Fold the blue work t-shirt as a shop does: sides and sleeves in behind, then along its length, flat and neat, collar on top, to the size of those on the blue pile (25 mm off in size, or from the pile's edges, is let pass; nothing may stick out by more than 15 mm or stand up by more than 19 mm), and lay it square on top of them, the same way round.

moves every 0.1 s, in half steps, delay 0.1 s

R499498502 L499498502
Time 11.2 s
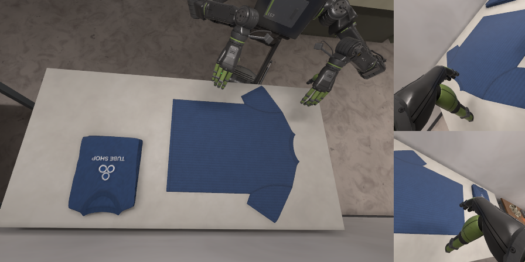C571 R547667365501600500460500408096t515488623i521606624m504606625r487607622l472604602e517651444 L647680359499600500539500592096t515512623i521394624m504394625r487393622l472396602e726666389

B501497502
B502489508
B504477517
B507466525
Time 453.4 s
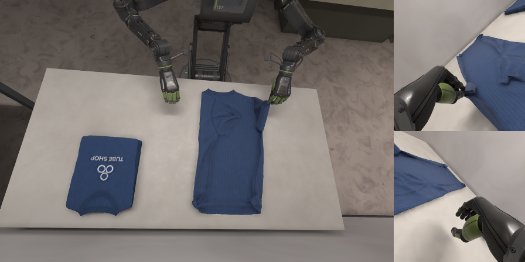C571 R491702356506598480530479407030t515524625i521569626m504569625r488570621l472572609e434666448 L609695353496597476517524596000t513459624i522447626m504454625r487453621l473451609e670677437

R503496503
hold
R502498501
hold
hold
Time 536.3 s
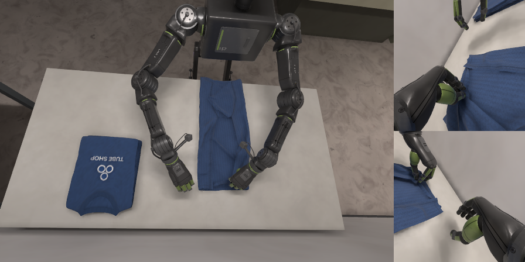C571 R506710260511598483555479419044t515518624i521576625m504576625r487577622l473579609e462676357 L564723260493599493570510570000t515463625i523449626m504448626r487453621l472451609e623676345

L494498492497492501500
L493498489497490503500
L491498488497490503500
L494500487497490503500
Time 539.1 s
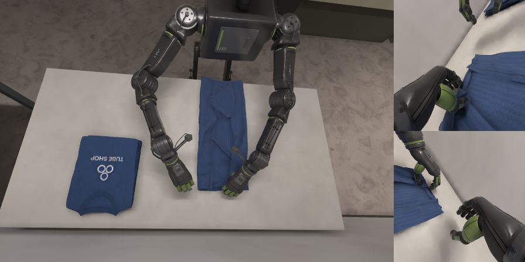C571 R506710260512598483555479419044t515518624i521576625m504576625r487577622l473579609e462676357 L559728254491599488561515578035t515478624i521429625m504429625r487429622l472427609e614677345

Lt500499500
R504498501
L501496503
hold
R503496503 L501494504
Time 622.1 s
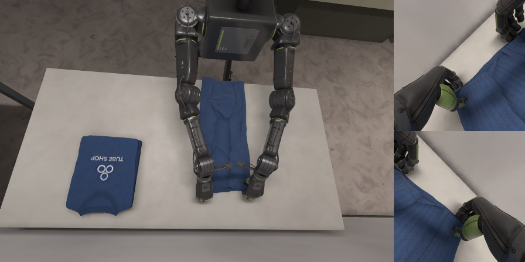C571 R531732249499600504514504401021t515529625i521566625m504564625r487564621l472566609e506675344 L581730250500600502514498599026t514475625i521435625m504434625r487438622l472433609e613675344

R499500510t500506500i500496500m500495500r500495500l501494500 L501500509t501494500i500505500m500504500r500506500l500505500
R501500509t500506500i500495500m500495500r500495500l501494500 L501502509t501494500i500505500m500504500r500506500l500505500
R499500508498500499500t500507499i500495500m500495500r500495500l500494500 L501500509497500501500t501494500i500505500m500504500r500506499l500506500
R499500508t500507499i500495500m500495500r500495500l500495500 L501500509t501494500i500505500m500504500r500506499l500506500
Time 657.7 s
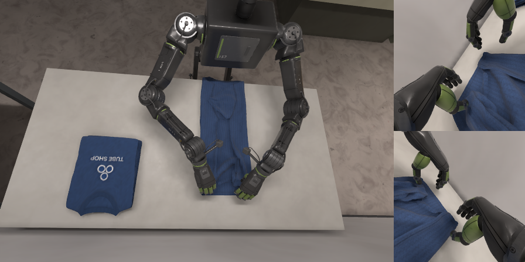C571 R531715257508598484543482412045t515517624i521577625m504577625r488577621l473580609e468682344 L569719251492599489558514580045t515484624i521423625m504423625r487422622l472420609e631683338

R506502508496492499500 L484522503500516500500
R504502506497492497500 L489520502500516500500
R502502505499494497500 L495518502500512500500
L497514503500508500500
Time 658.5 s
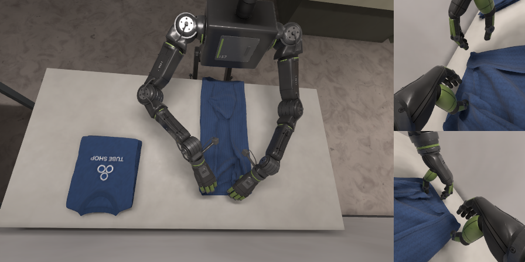C571 R532716258511598482549479416045t515517624i521577625m504577625r488577621l473580609e467683345 L566727251490599490570514570045t515484624i521423625m504423625r487422622l472420609e627685338

L501504503
L501502503
hold
hold
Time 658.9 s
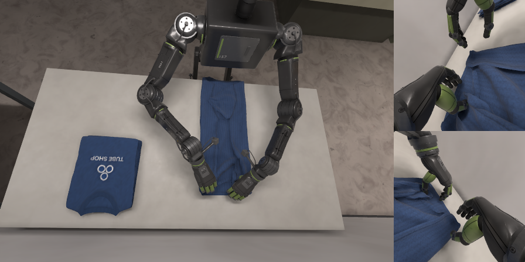C571 R532716258511598482549479416045t515517624i521577625m504577625r488577621l473580609e467683345 L566728251490599490570514570045t515484624i521423625m504423625r487422622l472420609e626685338

hold
hold
L501498504
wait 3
L500502500509500493500t500494500i500505500m500505500r500505500l500505500
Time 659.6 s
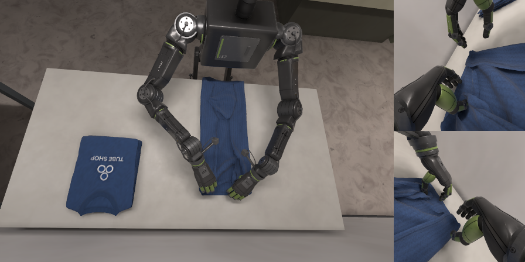C571 R532716258511598482549479416045t515517624i521577625m504577625r488577621l473580609e467683345 L566728252490599490570514570045t515483624i521423625m504423625r487422622l472420609e627685338

L498504499516500484500
L496500501517500483500i500505500m500505500r500505500l500505500
L497500501516500484500t500496500i500505500m500505500r500505500l500505500
R501496503 L501498504510500491500i500504500m500505500r500505500l500505500
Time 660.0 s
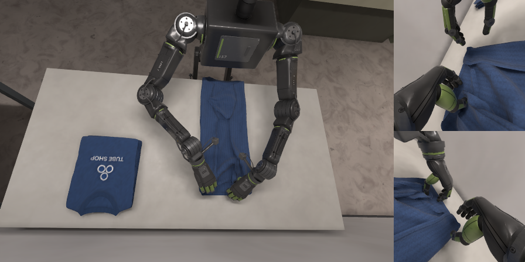C571 R532716258511598482549479416045t515517624i521577625m504577625r488577621l473580609e467683345 L566729251502600502570497571033t515477624i521430625m504429625r487429622l472427609e617678334

Lt500497500i500505500m500505500r500505500l500505500
L506496506t500497500i500505500m500505500r500505500l500505500
L507496509t500497500i500505500m500505500r500505500l500505500
L507498509t500496500i500505500m500505500r500505500l500505500
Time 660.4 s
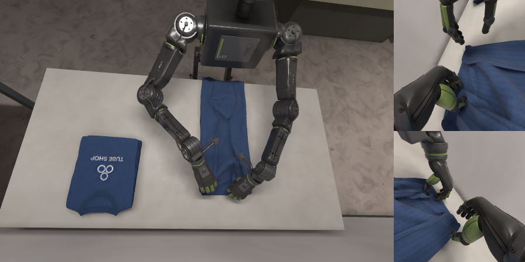C571 R532716258511598482549479416045t515517624i521577625m504577625r488577621l473580609e467683345 L567729252504600504570495571022t515473624i521437625m504437625r487436622l472434609e618678334

L507498509t500496500i500505500m500505500r500505500l500505500
L506498508t500496500i500505500m500505500r500505500l500505500
L507498509499500502500t500496500i500505500m500505500r500505500l500505500
L507496509t500496500i500505500m500505500r500505500l501505500
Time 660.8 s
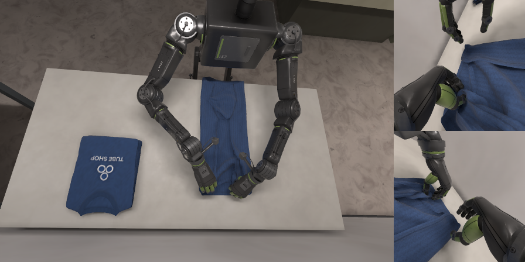C571 R532716258511598482549479416045t515517624i521577625m504577625r488577621l473580609e467683345 L568729253503600503570495571012t515469624i521442626m504442626r487442622l472440609e621680335

L507496509497500503500t500496500i500505500m500505500r500505500l501505500
L506496508t500496500i500506500m500506500r500505500l500505500
L508498507497500501500t500495500i500506499m500506500r500505500l500505500
L506498506497500503500t500495500i500507499m500506500r500506500l500505500
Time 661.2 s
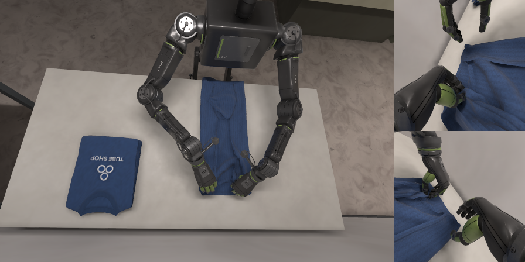C571 R532716258511598482549479416045t515517624i521577625m504577625r488577621l473580609e467683345 L569729255502600502570498571002t515465624i521448626m504449626r487448622l472446609e624681336

L504498506t500495500r500505500l500505500
L502498505t500493500
L502498505497500501500t500492499m500502499
Lt500493498
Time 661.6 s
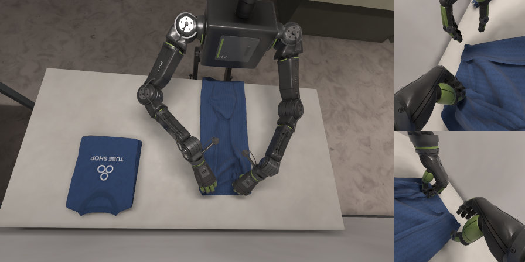C571 R532716258511598482549479416045t515517624i521577625m504577625r488577621l473580609e467683345 L570729255500600500570500571000t515463626i521448626m504452626r487453622l472451609e626683337

Lt501488496i499508497m501504498
Lt501487496i499509497
hold
Lm500504498
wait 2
L500492500499500502500
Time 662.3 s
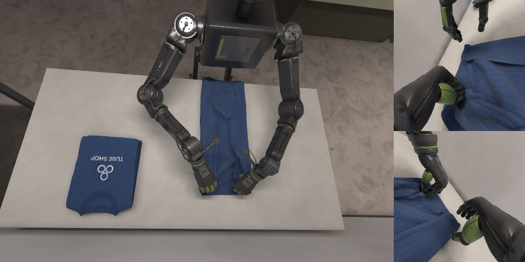C571 R532716258511598482549479416045t515517624i521577625m504577625r488577621l473580609e467683345 L570729255500600500570500571000t515463626i521449626m504452626r487453622l472451609e627683337

L503486499497500503500
L505480498494500504500
L507480498494500506500
L507480498494500506500
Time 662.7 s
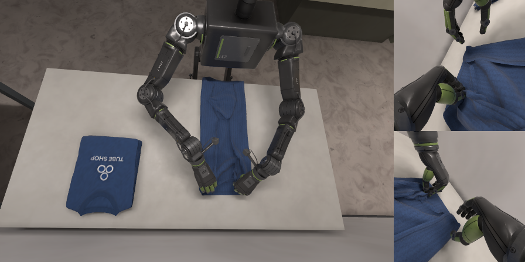C571 R532716258511598482549479416045t515517624i521577625m504577625r488577621l473580609e467683345 L570726254497600497570504571000t515463626i521449626m504452626r487453622l472451609e629683337

L510480497494500506500e516496503
L513478498493500508500e521498505
L517480500490500509500e523504506
L517482500490500509500
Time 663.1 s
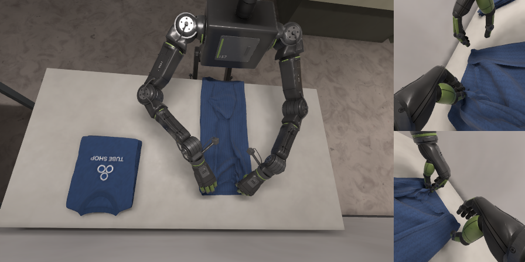C571 R532716258511598482549479416045t515517624i521577625m504577625r488577621l473580609e467683345 L572722253492599492570512570000t515463626i521449626m504452626r487453622l472451609e634683339

L520482498493500508500
L519486500494500506500
L515490501494500506500
L508494501
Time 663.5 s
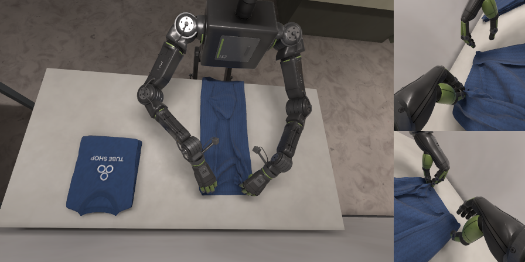C571 R532716258511598482549479416045t515517624i521577625m504577625r488577621l473580609e467683345 L576720253486598486569520569000t515463626i521449626m504452626r487453622l472451609e638685341

hold
L499496502
hold
L501496503
L508492503497500501500
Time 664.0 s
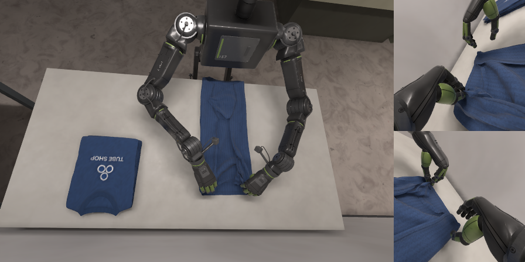C571 R532716258511598482549479416045t515517624i521577625m504577625r488577621l473580609e467683345 L576719252485598485569521569000t515463626i521449626m504452626r487453622l472451609e638685341

L514488503497502503500
L520486503496504505500
L525484502494504504500
L528486504494504506500
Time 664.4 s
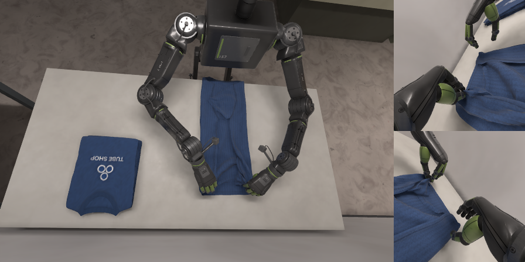C571 R532716258511598482549479416045t515517624i521577625m504577625r488577621l473580609e467683345 L580717252482597482570525567000t515463626i521449626m504452626r487453622l472451609e642685343

L530490504494504506500
L532494505494504506500
L535494504493504508500
L536498506493504508500
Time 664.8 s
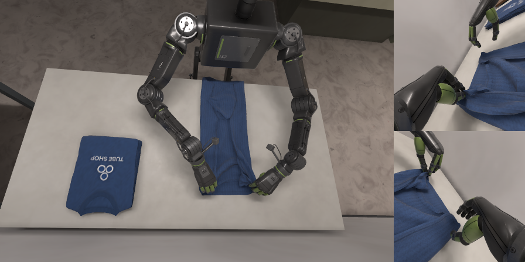C571 R532716258511598482549479416045t515517624i521577625m504577625r488577621l473580609e467683345 L587715253476595478570532563000t515463626i521449626m504452626r487453622l472451609e647687346

L538500507493504508500
L535500508493502508500
L533500509494502506500
L528502510496502505500
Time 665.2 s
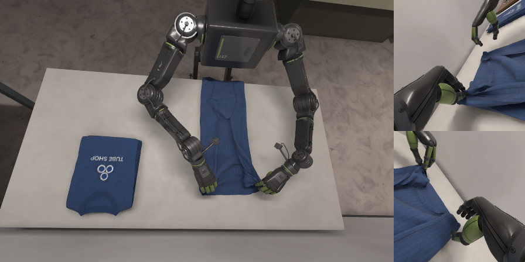C571 R532716258511598482549479416045t515517624i521577625m504577625r488577621l473580609e467683345 L595716254470592474570540560000t515463626i521449626m504452626r487453622l472451609e651690350

L523502508496502505500
L513502505
hold
hold
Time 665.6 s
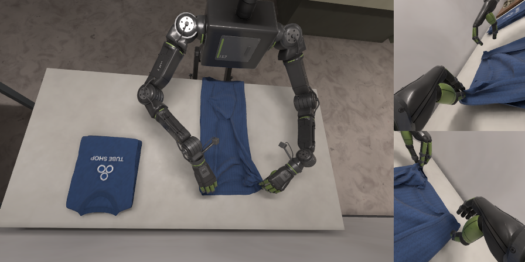C571 R532716258511598482549479416045t515517624i521577625m504577625r488577621l473580609e467683345 L598716254468591473569542559000t515463626i521449626m504452626r487453622l472451609e652691352

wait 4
L497498501
hold
hold
hold
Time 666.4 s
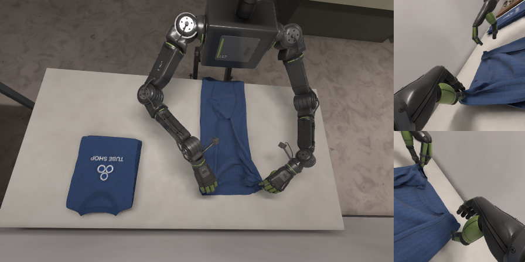C571 R532716258511598482549479416045t515517624i521577625m504577625r488577621l473580609e467683345 L597716254468591473569542559000t515463626i521449626m504452626r487453622l472451609e652691352

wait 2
R518498504502504501500t500505500i500490500m500495500r500495500l500495500
R537500509503506503500
R551500512505506504500i500496500m500495500l500495500
R555500511507508505500t500503500i500498500m500495500r500496500l500495500
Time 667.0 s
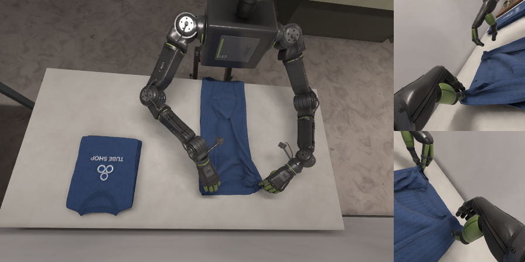C571 R539716259508598485547482413034t515521624i521568625m504572625r488572621l473575609e472683343 L598716254468591473569542559000t515463626i521449626m504452626r487453622l472451609e652691352

R558504510509510505500t500503500m500495500r500496500l500495500
R560506511509510505500m500497500
R558506510509510505500t500503500
R555508511509510503500t500501500e555492481
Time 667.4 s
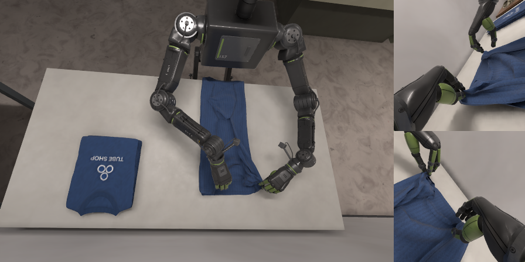C571 R551718261504600491540490409029t515524624i521568625m504568625r488568621l473570609e484683338 L598716254468591473569542559000t515463626i521449626m504452626r487453622l472451609e652691352

R554512510508510503500t500506499i500497499m500498499e554494485
R552516508506512502500t500501500i499500500m500499500e556500490
R550520509506512502500t500506499i500498500m500498500e555502494
R545524510506510502500t500500501i500501501m500501501
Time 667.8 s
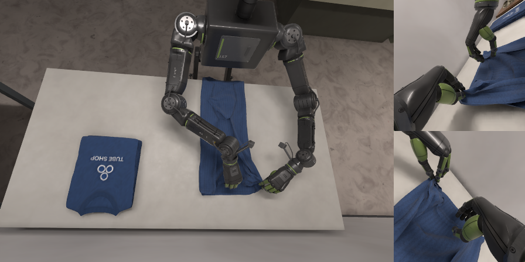C571 R563722263502600497532496405024t515527624i521567625m504566625r488568621l473570609e496682336 L598716254468591473569542559000t515463626i521449626m504452626r487453622l472451609e652691352

R536524506506510502500t500505500i500498500m500499500
R524522504504510501500t500497501i500501500m500501500
R511518504502506501500i500501500
R503514503
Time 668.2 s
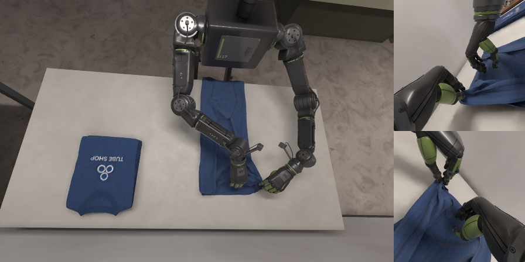C571 R569727264500600500526500404024t515528624i521567625m504567625r488568621l473570609e504683336 L598716254468591473569542559000t515463626i521449626m504452626r487453622l472451609e652691352

R499512502502500501500 L497496503
R499510502
R501508503
R499506502
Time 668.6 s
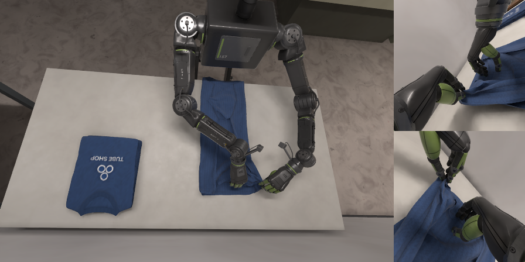C571 R570730264500600501526501404026t515526624i521567625m504567625r488568621l473570609e505684336 L598716254468591473569542559000t515463626i521449626m504452626r487453622l472451609e652691352

R499506502
R499504502
hold
hold
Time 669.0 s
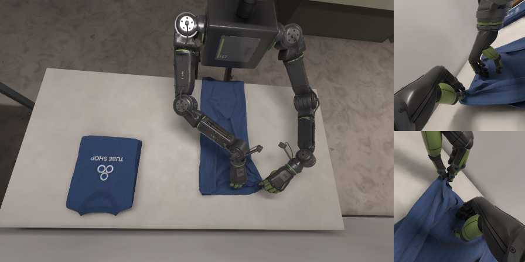C571 R570731264500600501526501404026t515526624i521567625m504567625r488568621l473570609e505685337 L598716254468591473569542559000t515463626i521449626m504452626r487453622l472451609e652691352

hold
hold
R497498503
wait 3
R497498503498500499500t500505500i500496500m500495500r500496500l500495500
R497500503494500498500
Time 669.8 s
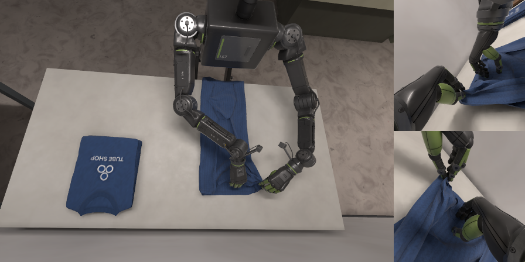C571 R570732264500600501526501404026t515526624i521567625m504567625r488568621l473570609e505685337 L598716254468591473569542559000t515463626i521449626m504452626r487453622l472451609e652691352

R497500503494500498500t500505500i500495500m500495500r500496500l500495500
R497498501496500499500t500504500i500495500m500495500r500496500l500495500
R499496497496500499500t500504500i500495500m500495500r500496500l500495500
R499498496t500505500i500495500m500495500r500496500l500495500
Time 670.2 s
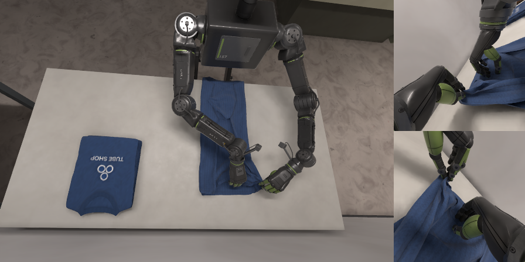C571 R570732264501600497526497404013t515533625i521561625m504560625r488563621l472562609e503686337 L598716254468591473569542559000t515463626i521449626m504452626r487453622l472451609e652691352

R499498496t500505500i500495500m500495500r500496500l500495500
R501496496t500505500i500495500m500495500r500496500l500495500
R501496496t500505500i500495500m500495500r500496500l500495500
R499496496t500505500i500495500m500495500r500496500l500495500
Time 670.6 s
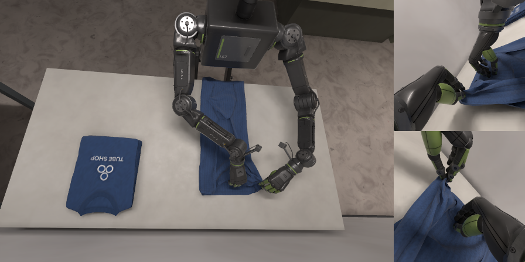C571 R570732262501600497526497404001t515538625i521554626m504554625r488558621l472556609e505686337 L598716254468591473569542559000t515463626i521449626m504452626r487453622l472451609e652691352

R499496496t500506500i500495499m500495500r500496500l500495500
R501496498t500506500i500494499m500495500r500496500l501495500
R501498498t500506499r500496500
Rt500506498m500498499r500494500
